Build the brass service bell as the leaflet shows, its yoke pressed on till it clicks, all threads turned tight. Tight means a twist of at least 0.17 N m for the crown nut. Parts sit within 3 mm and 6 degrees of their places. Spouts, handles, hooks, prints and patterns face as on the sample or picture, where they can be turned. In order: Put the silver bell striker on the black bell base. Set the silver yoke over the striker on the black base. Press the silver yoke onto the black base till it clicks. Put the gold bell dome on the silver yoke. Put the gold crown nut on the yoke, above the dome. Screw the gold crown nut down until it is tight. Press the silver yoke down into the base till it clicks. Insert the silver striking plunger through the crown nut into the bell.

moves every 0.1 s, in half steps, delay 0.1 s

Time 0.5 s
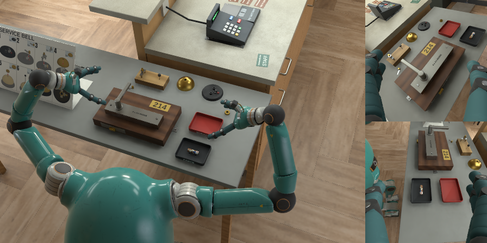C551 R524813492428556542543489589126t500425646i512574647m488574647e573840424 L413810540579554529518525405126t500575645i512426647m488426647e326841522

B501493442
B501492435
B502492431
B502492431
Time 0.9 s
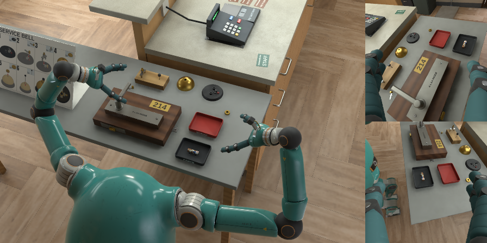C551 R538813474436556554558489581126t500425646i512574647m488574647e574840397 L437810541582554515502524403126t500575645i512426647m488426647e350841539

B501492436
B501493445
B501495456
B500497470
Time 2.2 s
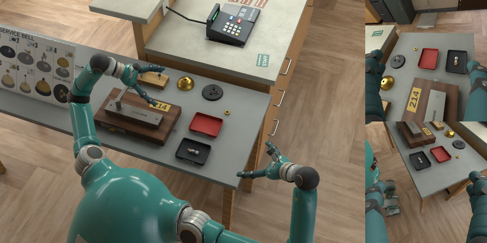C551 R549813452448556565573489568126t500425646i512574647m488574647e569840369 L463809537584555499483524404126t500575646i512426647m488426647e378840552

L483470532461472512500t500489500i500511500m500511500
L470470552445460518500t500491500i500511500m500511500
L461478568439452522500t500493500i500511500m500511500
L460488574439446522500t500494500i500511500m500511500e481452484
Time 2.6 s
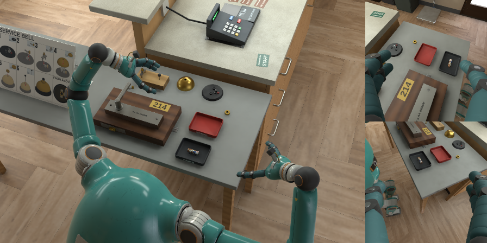C551 R549813452448556565573489568126t500425646i512574647m488574647e569840369 L459803546578563499506490401102t500561646i512441647m488441647e376830551

L459500576439442522500t500494500i500511500m500511500e474456481
L457508575441440521500t500494500i500511500m500511500e479460483
L459516576445436522500t500493500i500511500m500511500e486470487
L460524574448434521500t500492500i500511500m500511500e490468489
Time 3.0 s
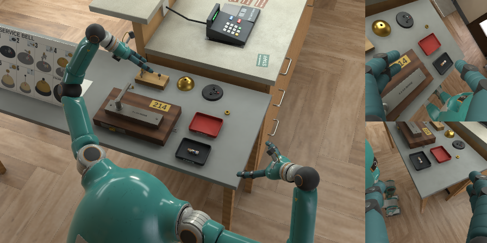C551 R549813452448556565573489568126t500425646i512574647m488574647e569840369 L449804562566575499550454427081t500553646i512455647m488455647e372821548

L461532572449432522500t500491500i500512500m500512500e495478491
L463536569452430521500t500491500i500505500m500505500e499480493
L466544566455428520500t500491500i500505500m500505500e504484497
L468548562458428522500t500491500i500504500m500504500e507492499
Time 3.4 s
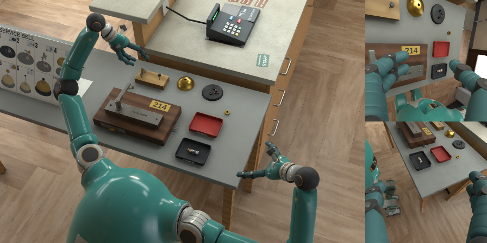C551 R549814452448556565573489568126t500425646i512574647m488574647e569840369 L441812578553585499583447483060t500543646i512466647m488466647e372817546

L470556559461426521500t500500499i500502499m500502499e506498501
L472562553465424521500t500488498i500512498m500511498e504500502
L474568550467422522500t500496500i500501500m500501500e504502502
L479570543470422521500t500495500
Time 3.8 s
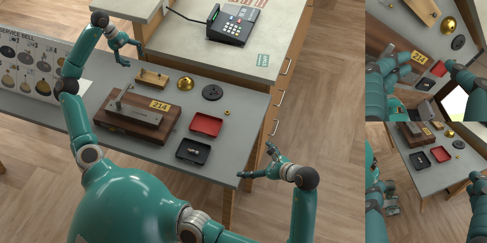C551 R549813452448556565573489568126t500425646i512574647m488574647e569840369 L433825590539592500582466545044t500534645i512473646m488473646e373817546

L482574538474420521500
L484580532476418522500
L487584527479418521500
L491584523483416521500
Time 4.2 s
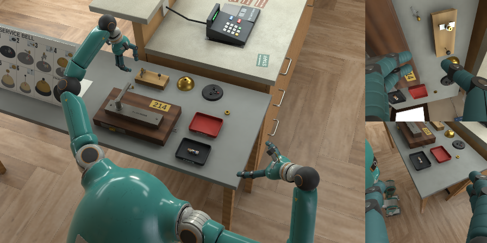C551 R549813452448556565573489568126t500425646i512574647m488574647e569840369 L429842598523597500544490589045t500532645i512470647m488470647e374821548

L494584517487416523500
L497586512490416522500
L498584508493420519500
L500576504497430516500
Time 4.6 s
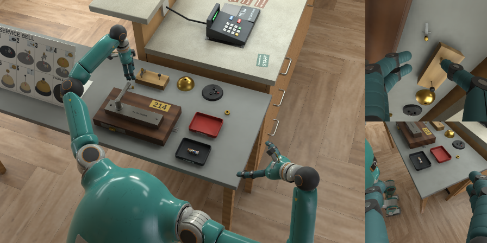C551 R549813452448556565573489568126t500425646i512574647m488574647e569840369 L427860601506600500483501599045t500532645i512470647m488470647e376826550

L499552502499458511500
L500526500
L500508500500498500500
hold
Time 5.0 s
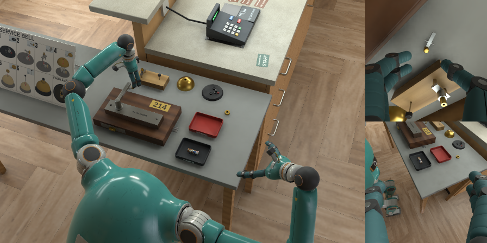C551 R549813452448556565573489568126t500425646i512574647m488574647e569840369 L427870602500600500458500591045t500532645i512470647m488470647e376828551

L500500500
hold
Lt500496500i500504500m500504500
L498508499500498500500t500490500i500505500m500505500
L498518499t500495500i500505500m500505500
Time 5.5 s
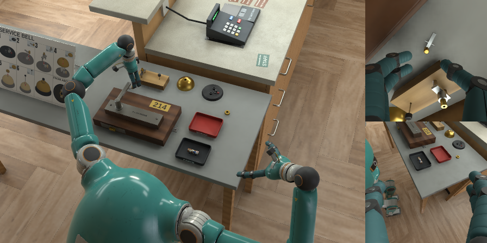C551 R549813452448556565573489568126t500425646i512574647m488574647e569840369 L427871602500600500458500591036t500526645i512473647m488473647e376828550

L500520500t500495500i500505500m500505500
L500516500t500496500i500505500m500505500
L500510500t500495499i500503499m500503499
Lt500482494i500513496m500513496
